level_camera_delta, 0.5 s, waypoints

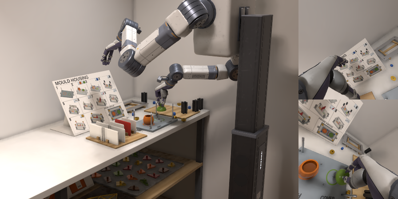R 68 565 2116, 2 100 2, -64 -1 77, 1, tips 15 36 124, 16 58 125, 6 45 63, -10 42 56, -22 42 51. L -175 325 2038, 0 100 0, 82 0 -58, 96, tips 15 12 123, 21 -106 124, 4 -106 125, -13 -107 122, -28 -104 102. Base. Camera 666, 0 25 97, 100 0 0

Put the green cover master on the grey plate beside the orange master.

R487533490498500502499t502517494i503484493m500499500r500499500l500500500 L500500500
